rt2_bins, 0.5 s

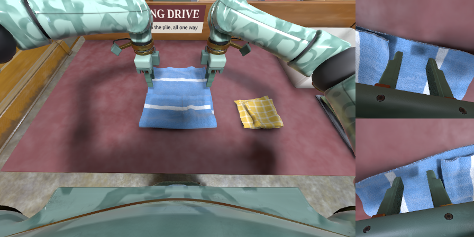R 564 -124 53, -5 0 -100, -100 3 5, 38. L 565 109 49, -6 1 -100, 100 -3 -6, 38. Base. Head 0 62. Camera 199 0 405, 47 0 -88, 0 -100 0

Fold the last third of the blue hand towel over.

0 184 132 150 128 127 128 158 185 131 149 128 127 128 158 128 128 128 128 128
